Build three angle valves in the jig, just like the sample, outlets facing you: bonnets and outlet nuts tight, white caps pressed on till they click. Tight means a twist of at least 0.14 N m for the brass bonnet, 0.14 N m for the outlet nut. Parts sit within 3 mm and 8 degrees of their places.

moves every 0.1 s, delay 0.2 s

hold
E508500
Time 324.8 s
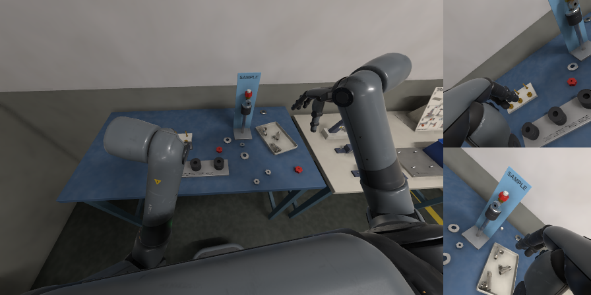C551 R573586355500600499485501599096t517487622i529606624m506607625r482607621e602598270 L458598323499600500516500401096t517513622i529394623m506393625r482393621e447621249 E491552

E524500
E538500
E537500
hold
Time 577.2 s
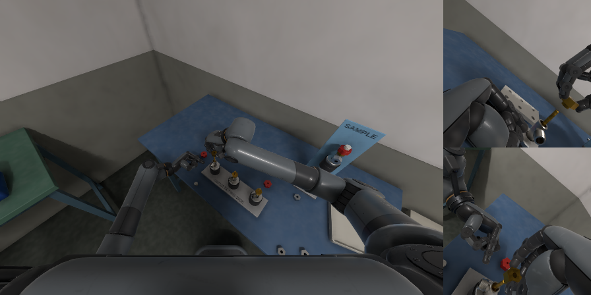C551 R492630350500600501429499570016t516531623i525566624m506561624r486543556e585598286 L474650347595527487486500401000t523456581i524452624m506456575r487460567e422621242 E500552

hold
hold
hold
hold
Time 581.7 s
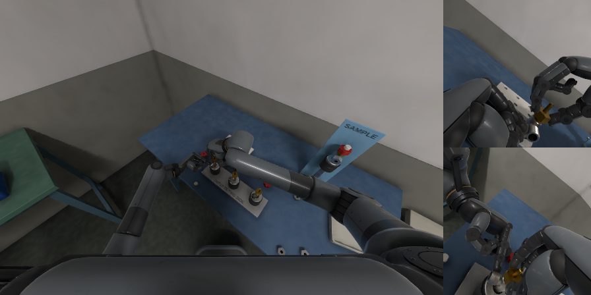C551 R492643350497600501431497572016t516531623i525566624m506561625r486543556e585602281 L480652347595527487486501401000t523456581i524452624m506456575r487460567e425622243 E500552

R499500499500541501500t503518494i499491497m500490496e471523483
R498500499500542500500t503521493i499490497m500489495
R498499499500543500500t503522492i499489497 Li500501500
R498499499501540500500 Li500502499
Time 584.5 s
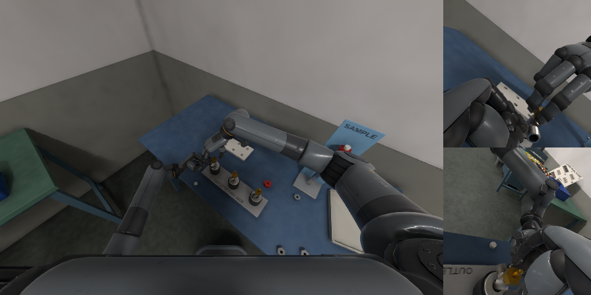C551 R492641351502600501406502465038t516519623i526574624m506574625r487540567e578586300 L480652347595527487486501401000t523456581i523453624m506456575r487460567e425622243 E500552

R499502499500448500500
R500502499500448499500
R500500499500463499500
R500499499500484499500
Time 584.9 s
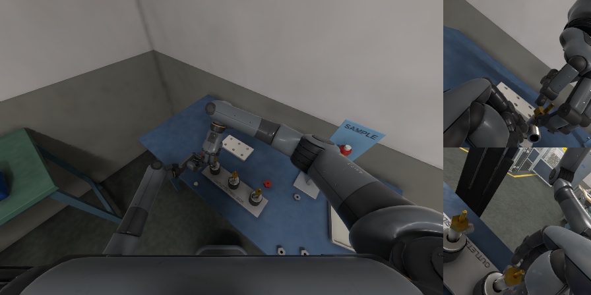C551 R492641350500600501458501409038t516519623i526574624m506574625r487540567e558579309 L480653347595527487486501401000t523456581i523453624m506456575r487460567e425622242 E500552

hold
R501500500
hold
Rt501501500m500498499
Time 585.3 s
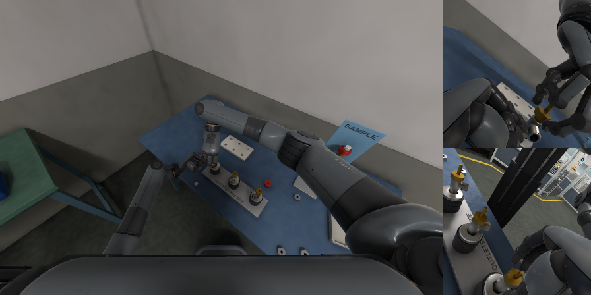C551 R492641350501600501481501402038t516519623i526574624m506574625r487540567e548576310 L480652347595527487486501401000t523456581i523453624m506456575r487460567e425622243 E500552

R499501500t501506500i499495500m500494499
R500501500t500510501i499490501m500495500
R501501500t500504500m500496500
Rt500504500i500496500m500496500
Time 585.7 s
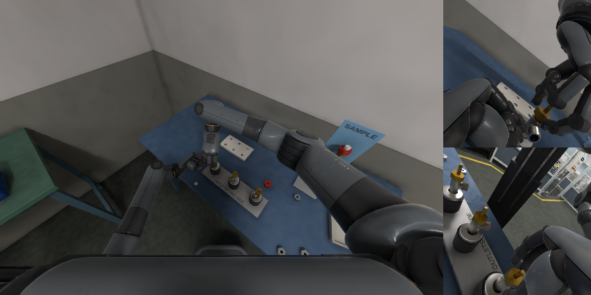C551 R492641350501600501481501402032t517522623i526571624m506570624r487540567e548576310 L480652347595527487486501401000t523456581i523453624m506456575r487460567e425622243 E500552

Rt500501499i500498499m500499500
R500500500500501500500t501509498i500495498m500497499r500500499
R500500500500516500500t502518495i499490497m500493497r500500497
R500500499500537500500t503524492i499487496m500490496e537510496
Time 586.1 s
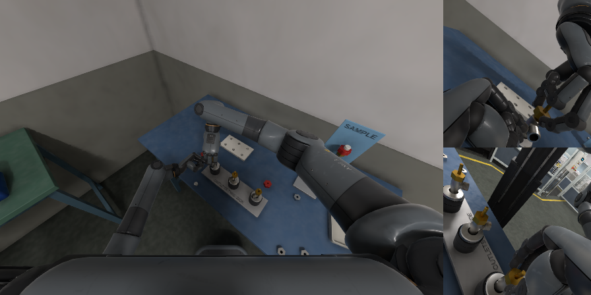C551 R492642350501600501481501402022t517527623i525565625m506567624r487540567e548576310 L480652347595527487486501401000t523456581i523453624m506456575r487460567e425622243 E500552

R502500499499548500500t503521493i499486496r500500497
R503500500499551501500r500500497
R502500500500552501500t503518494i499487496m500494498r500500497
R500500499500553500500t502516495i499489497m500495498r500500497 Li500499501
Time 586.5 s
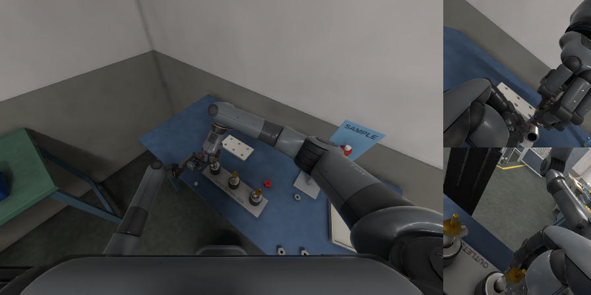C551 R492642350502600500432502426017t516531623i525565624m506564623r487540563e561580308 L480653347595527487486501401000t523456581i523453624m506456575r487460567e425622243 E500552

R500500499500553500500t502514496i499490497m500496499r500500497
R500500500501552501500t502512497i499491498
R500500500501551501500t502511497m500497499r500501498 Li500501500
R500500499501551501500t502510497r500501498 Li500504499
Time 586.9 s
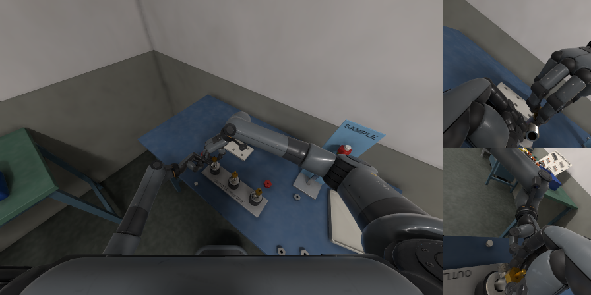C551 R492643350503600500400503497018t516531623i525565625m506564623r487540559e580587298 L480653347595527487486501401000t523456581i524451624m506456575r487460567e425622243 E500552

R499500499501552501500t502509497i499493498m500498499
R498500499501552500500t502508498r500501499 Li500502499
R499500500501552500500m500499500
R499500500501553500500t503510498i499493498r500501499
